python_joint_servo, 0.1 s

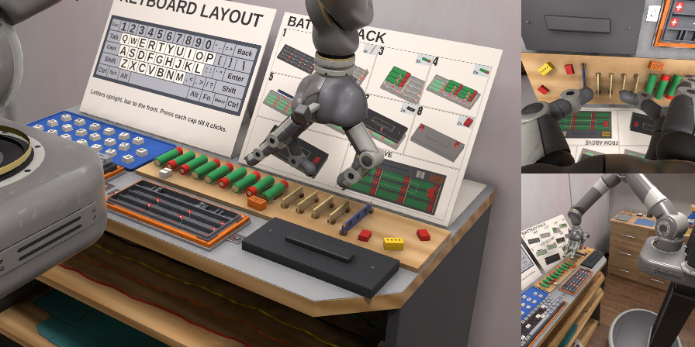R joints 31 54 34 94 -51 52 -83, 640 -68 82, -1 2 -100, 3 100 2, 42, tips 0 -36 160, 30 121 161, 0 29 160, -30 121 161. Torso joints 829. Base. Camera -289 -550 589, 76 49 -43, 55 -83 2
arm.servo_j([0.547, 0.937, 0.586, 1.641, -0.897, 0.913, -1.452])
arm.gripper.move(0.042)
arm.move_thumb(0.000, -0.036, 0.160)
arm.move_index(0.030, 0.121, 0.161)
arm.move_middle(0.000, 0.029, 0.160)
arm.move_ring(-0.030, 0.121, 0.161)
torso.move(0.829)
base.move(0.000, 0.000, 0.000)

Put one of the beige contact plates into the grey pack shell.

arm.servo_j([0.545, 1.004, 0.561, 1.578, -0.912, 0.889, -1.474])
arm.gripper.move(0.027)
arm.move_thumb(0.000, -0.031, 0.158)
arm.move_index(0.030, 0.124, 0.157)
arm.move_middle(0.000, 0.017, 0.160)
arm.move_ring(-0.030, 0.124, 0.157)
